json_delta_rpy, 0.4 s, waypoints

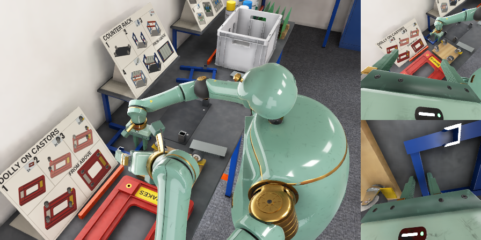R 574 -285 15, 0 1 -100, 97 -23 0, 32. L 412 182 461, 54 -65 -54, -84 -43 -33, 110. Base. Camera 220 740 1074, 13 -75 -64, -98 -18 1

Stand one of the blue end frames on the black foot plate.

{"right": {"position": {"x": -0.6, "y": 0.3, "z": 3.3}, "grip": 0.00}, "left": {"position": {"x": -0.1, "y": -0.2, "z": 0.0}}, "base": {"forward": 0.1, "left": 0.2, "turn_left": 0.0}}
